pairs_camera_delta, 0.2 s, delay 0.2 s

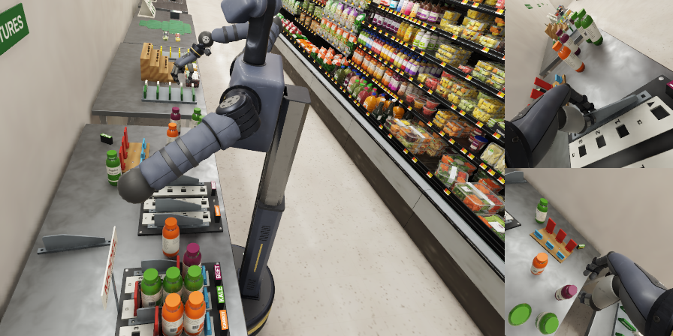R -334 -420 1505, -16 80 58, -91 11 -39, 32, tips 15 23 124, 24 70 126, 6 70 125, -10 40 66, -22 40 59. L -325 29 1318, -18 78 60, 21 63 -75, 0, tips 15 -40 124, 24 -53 126, 6 -54 126, -10 -43 56, -22 -41 51. Base. Camera 921, 16 -79 -59

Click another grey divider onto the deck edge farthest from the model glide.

R: position x=+0 y=+0 z=+0 thumb thumb_x=+0 thumb_y=+0 thumb_z=+0 index index_x=+0 index_y=+1 index_z=+0 ring ring_x=+0 ring_y=+0 ring_z=+0 little little_x=+1 little_y=+0 little_z=-1 | L: position x=+0 y=+5 z=+2 rotation rx=-1.1 ry=+0.2 rz=-0.5 thumb thumb_x=+2 thumb_y=-19 thumb_z=-8 index index_x=-3 index_y=+10 index_z=-4 middle middle_x=-1 middle_y=+9 middle_z=-4 ring ring_x=+0 ring_y=+0 ring_z=+0 little little_x=+1 little_y=+1 little_z=+1 | base forward=+0 left=+0 turn_left=+0.0
